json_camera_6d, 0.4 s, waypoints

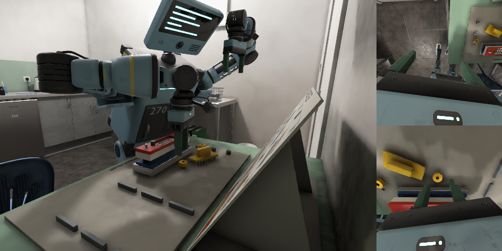R -21 69 613, -2 97 23, -28 21 -93, 46. L 204 -250 906, -2 97 23, -71 15 -69, 110. Base. Camera 282, 2 -97 -23
{"right": {"position": [-0.021, 0.069, 0.613], "rotation": [0.958, 0.086, -0.272, -0.285, 0.213, -0.935], "gripper": 0.046}, "left": {"position": [0.204, -0.250, 0.906], "rotation": [0.701, 0.172, -0.692, -0.713, 0.149, -0.686], "gripper": 0.110}, "base": [0.000, 0.000, 0.000]}

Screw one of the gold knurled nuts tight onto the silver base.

{"right": {"position": [-0.015, 0.079, 0.615], "rotation": [0.960, 0.079, -0.270, -0.280, 0.210, -0.937], "gripper": 0.046}, "left": {"position": [0.205, -0.250, 0.906], "rotation": [0.701, 0.172, -0.692, -0.713, 0.148, -0.686], "gripper": 0.110}, "base": [0.000, 0.000, 0.000]}
